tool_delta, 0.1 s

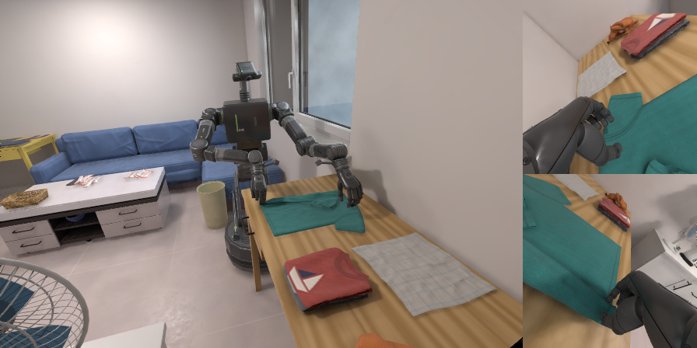R -33 580 1025, 0 100 0, 9 0 -100, 9, tips 15 29 124, 15 62 126, 6 43 74, -10 40 66, -21 39 60. L 327 535 900, 0 100 0, -31 0 95, 40, tips 15 -20 124, 21 -74 125, 4 -74 125, -12 -74 122, -28 -77 109. Base. Camera 1362, -3 39 92, 100 7 0

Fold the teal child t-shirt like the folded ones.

R500499500500500500494t500504500i501494500m500500500r501500500l500500500 L500500500500500500501t500500500i500500500r500500500l499500501 B500500500
